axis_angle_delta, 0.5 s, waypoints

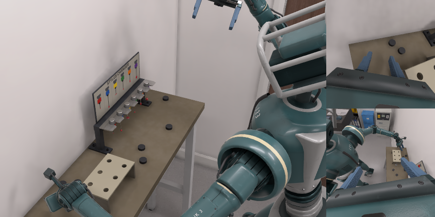R 377 -80 532, -21 77 -61, 89 41 21, 110. L 559 471 59, 69 -18 -70, -23 -97 3, 48. Base. Camera -194 880 982, 51 -63 -59, -78 -63 1

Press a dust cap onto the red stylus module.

right position: 0.0 0.0 0.0
left position: 5.3 -5.4 0.1; rotation: 0.09 0.68 0.73 27.9
base: 0.0 0.0 0.0
